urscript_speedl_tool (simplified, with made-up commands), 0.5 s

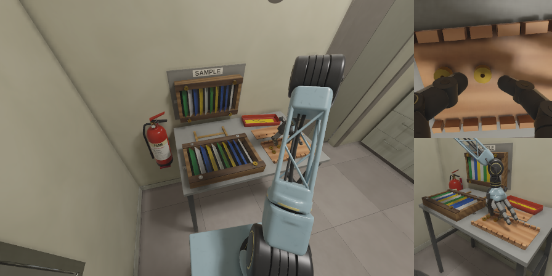R 503 748 715, 0 100 1, 99 0 12, 38, tips 0 -32 175, 30 125 157, 0 30 178, -30 125 157. Base. Camera 796, 0 70 71, 100 0 0

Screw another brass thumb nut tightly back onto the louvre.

speedl(in_tool([-0.001, 0.001, 0.041, 0.00, 0.00, 0.00]), a=5)
rq_move(191)
set_thumb([0.000, 0.000, 0.000])
set_index([0.000, 0.000, 0.000])
set_middle([0.000, 0.000, 0.000])
set_ring([0.000, 0.000, 0.000])
set_base([0.000, 0.000, 0.000])
